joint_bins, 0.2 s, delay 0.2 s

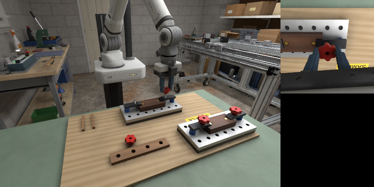R joints -21 30 111 0 40 -167, 523 177 119, 0 0 -100, -14 99 0, 34. Torso joints 577. Base. Camera 1048 -112 404, -84 26 -47, 30 95 -1

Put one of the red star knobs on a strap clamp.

128 130 128 128 126 128 0 128 128 128 128
